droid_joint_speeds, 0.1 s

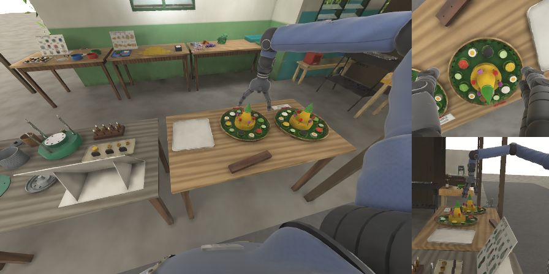R joints 117 52 -125 91 -77 15 70, 801 -494 1051, 0 0 -100, 57 82 0, 152, tips 0 -92 176, 15 90 178, -15 91 178. Torso joints 734. Base. Camera 131 -23 1553, 68 -16 -72, -23 -97 0

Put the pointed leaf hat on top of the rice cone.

[0.00, 0.00, 0.00, 0.00, 0.00, 0.00, 0.00, 0.00, 0.000, 0.000, 0.000, 0.000, 0.000, 0.000, 0.000, 0.000, 0.000, 0.000, 0.000, 0.000, 0.00]
